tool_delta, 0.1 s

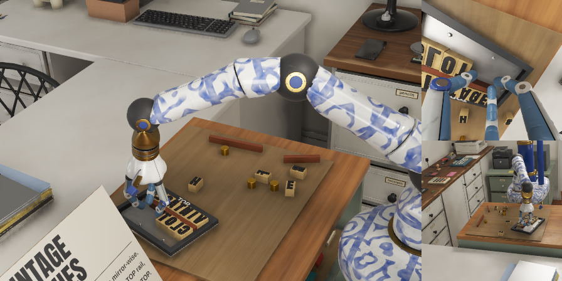R -191 937 1200, -8 99 9, -71 -12 70, 25, tips 0 -38 147, 10 6 146, -10 6 147. Base. Camera 988, -2 54 84, 100 5 0

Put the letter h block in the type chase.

R500503498500500500501t500500500i501500500m500500500 B500500500
